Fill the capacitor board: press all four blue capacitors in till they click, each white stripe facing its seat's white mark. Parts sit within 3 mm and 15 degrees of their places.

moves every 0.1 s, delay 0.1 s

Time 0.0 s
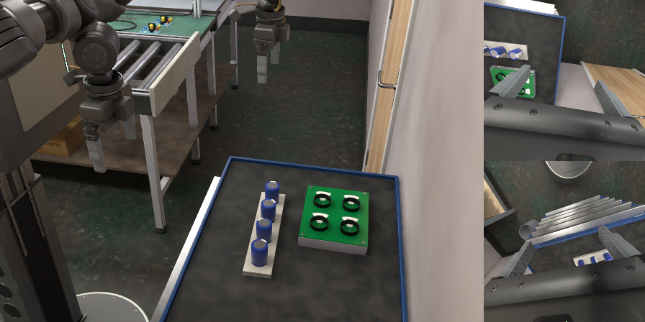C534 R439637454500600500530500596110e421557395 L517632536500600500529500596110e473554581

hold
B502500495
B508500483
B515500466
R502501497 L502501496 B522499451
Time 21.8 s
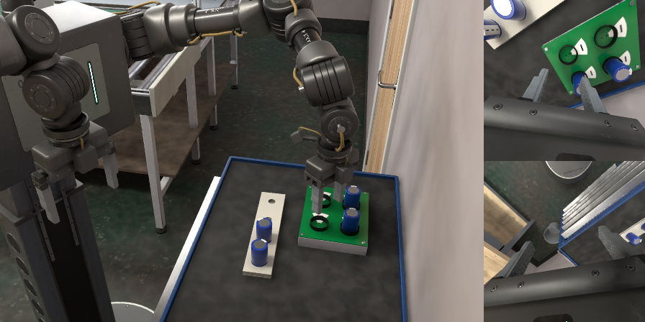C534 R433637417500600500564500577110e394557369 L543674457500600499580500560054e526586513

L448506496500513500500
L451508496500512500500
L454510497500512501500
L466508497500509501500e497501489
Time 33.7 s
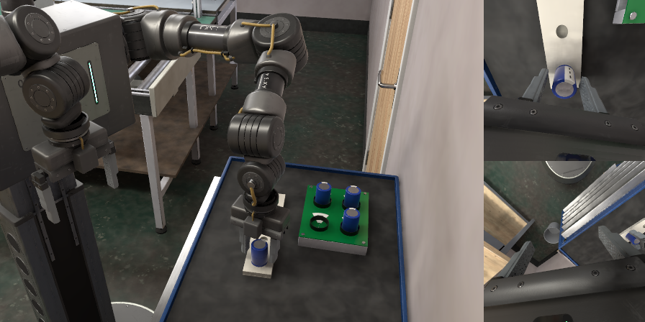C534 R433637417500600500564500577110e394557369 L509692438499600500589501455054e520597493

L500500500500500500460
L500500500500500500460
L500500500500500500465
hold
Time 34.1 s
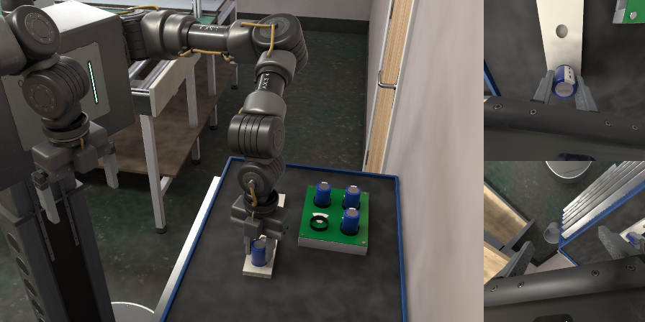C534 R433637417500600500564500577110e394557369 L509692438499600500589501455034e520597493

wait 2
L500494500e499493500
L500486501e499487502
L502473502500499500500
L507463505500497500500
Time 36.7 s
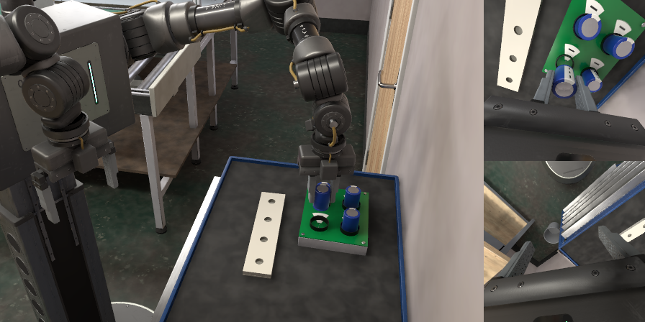C534 R433637417500600500564500577110e394557369 L544675462500600500600500502034e527584517

L500524501
L500520501
L500515500
L499511500
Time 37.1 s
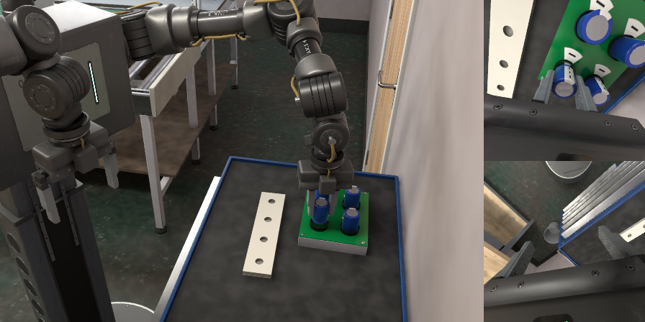C534 R433637417500600500564500577110e394557369 L544684462500600500600500503034e528590517

L499509500
L500509500
L500512500
L500515500
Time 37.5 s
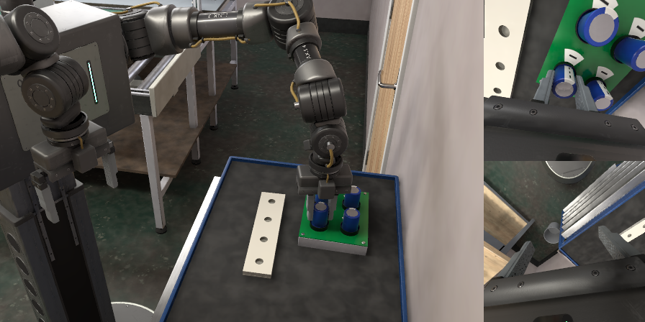C534 R432637417500600500564500577110e394557369 L544686462500600499600500503034e529593516

L500519500
L500521500
L500519501
hold
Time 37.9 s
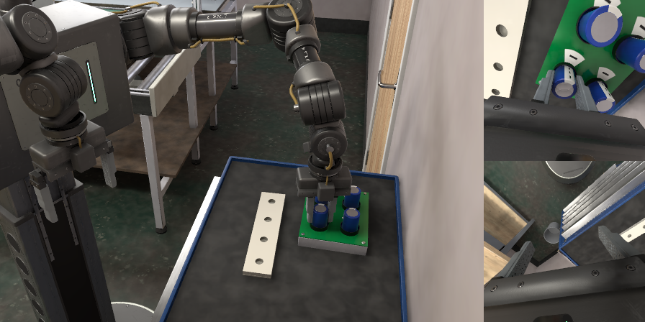C534 R432637417500600500564500577110e395557369 L544688462501600499600499503034e529594516

L500518501
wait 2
L500512501
L500505501
L500502501e499496499
L500499501
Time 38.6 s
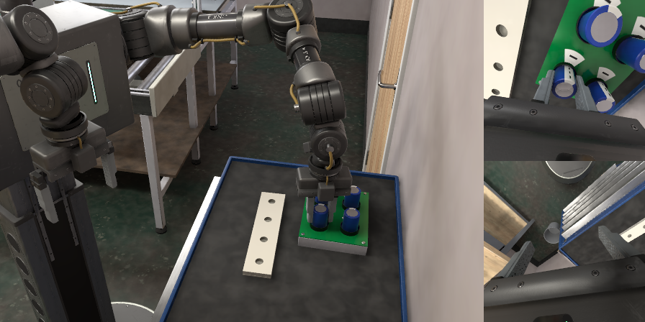C534 R432637417500600500564500577110e394557369 L544688462501600499600499503034e529594516

hold
hold
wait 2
L500499501501499500520
hold
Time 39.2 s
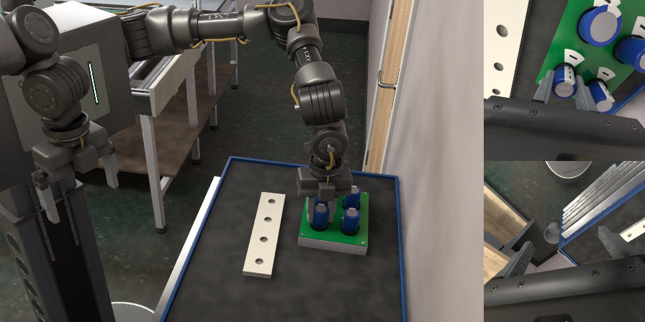C534 R433637416500600500564500577110e394557369 L544688462500600499600500502034e529593516

hold
hold
L499499500
hold
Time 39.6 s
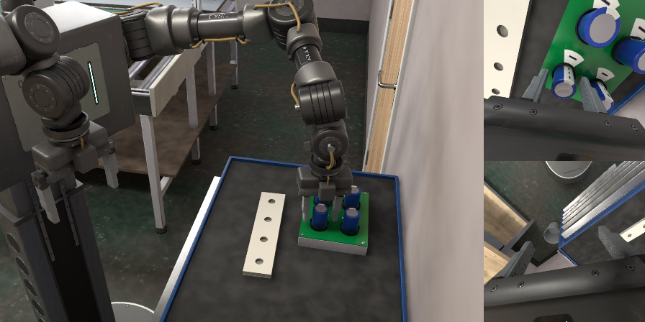C534 R433637417500600500564500577110e394557369 L544688462500600500600500503054e528593516

hold
hold
hold
L500494500
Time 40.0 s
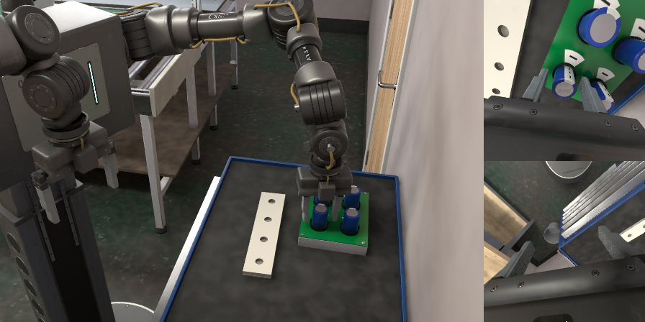C534 R433637417500600500564500577110e394557369 L544687462500600500600500503054e528592516

L500486500
L499472500
L496461501
L488454502
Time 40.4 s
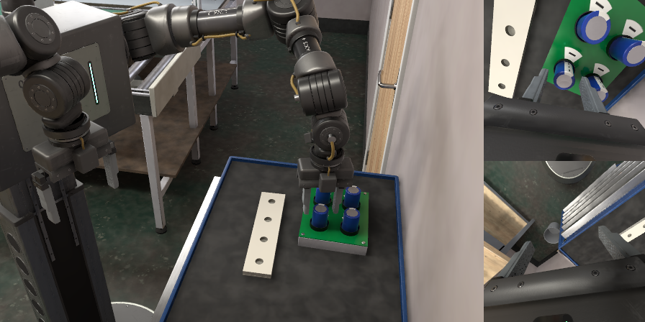C534 R433637417500600500564500577110e394557369 L544680462500600500600500503054e528589517

L480455505
L469464507e493469514
L461474509e492470513
L456484510e494479512
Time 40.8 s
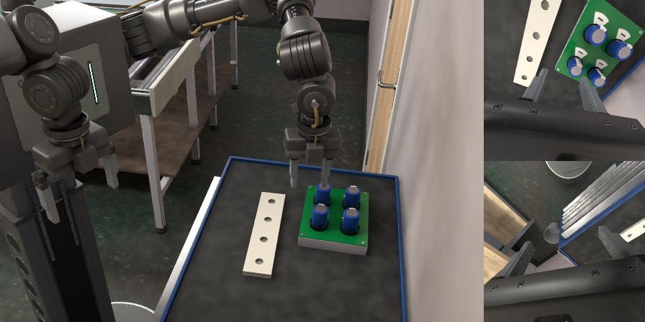C534 R433637417500600500564500577110e394557369 L534663464500600500600500503054e526578522

L456492510e497489511
L466498508
L479500505
L490501502
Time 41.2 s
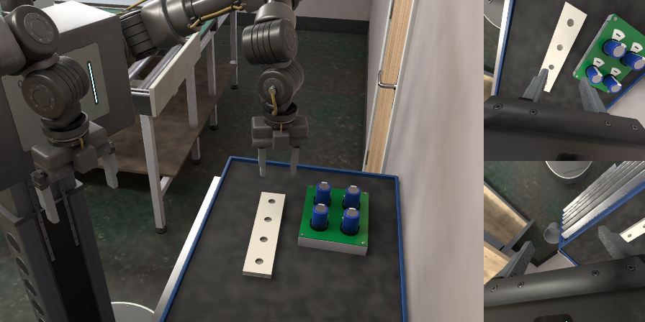C534 R433637417500600500564500577110e394557369 L519660468501600500600499503054e524571526

hold
hold
hold
hold
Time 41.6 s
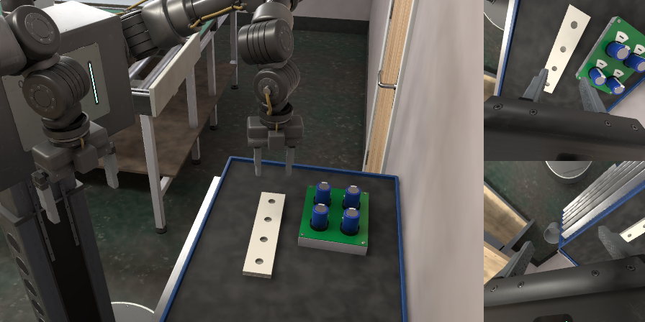C534 R433637417500600500564500577110e394557369 L517660468500600500600500503054e524571526

hold
hold
hold
hold
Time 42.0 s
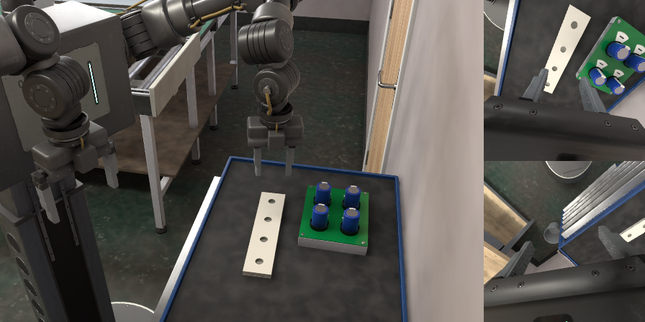C534 R433637417500600500564500577110e394557369 L517660468500600500600500503054e524571526

hold
hold
hold
hold
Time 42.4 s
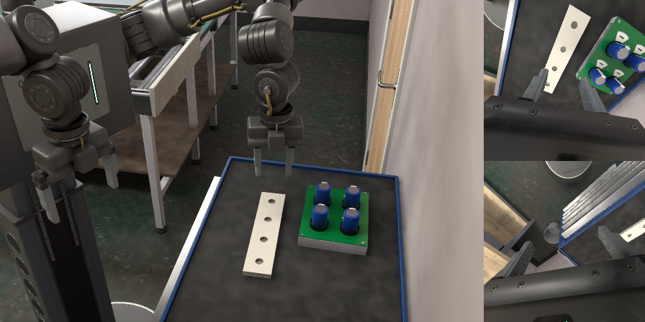C534 R433637417500600500564500577110e394557369 L517660468500600500600500503054e524571526

done
